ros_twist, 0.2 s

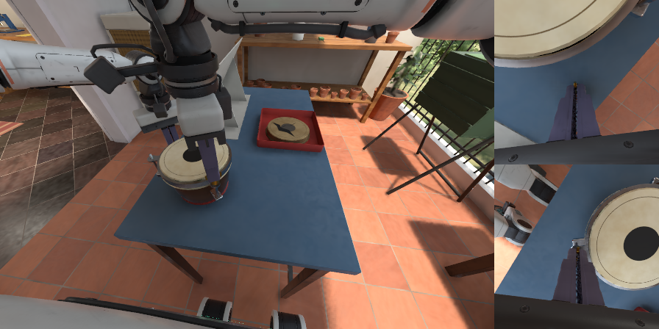R 355 110 154, 0 0 -100, 89 45 0, 3. L 529 302 29, 0 1 -100, -70 71 0, 3. Base. Head 8 46. Camera 150 11 404, 69 10 -72, 14 -99 0

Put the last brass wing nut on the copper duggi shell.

right_twist: {linear: {x: 0.000, y: 0.000, z: 0.000}, angular: {x: 0.00, y: 0.00, z: -1.78}}
right_gripper: {position: 0.043}
left_twist: {linear: {x: 0.000, y: 0.000, z: 0.000}, angular: {x: 0.00, y: 0.00, z: 0.00}}
left_gripper: {position: 0.000}
cmd_vel: {linear: {x: 0.000, y: 0.000}, angular: {z: 0.00}}
head: {pan: 0.00, tilt: 0.00}
